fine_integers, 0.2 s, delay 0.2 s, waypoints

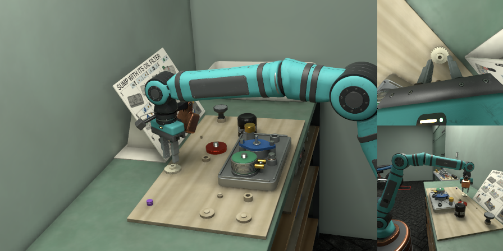R 831 -183 62, 0 0 -100, 80 -60 0, 35. Camera 385 1150 788, 25 -88 -41, -97 -23 -10
83121,-18346,6221,28062,14115,32,3543

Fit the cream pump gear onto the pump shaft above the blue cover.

83114,-18321,6097,28074,14148,9,3543
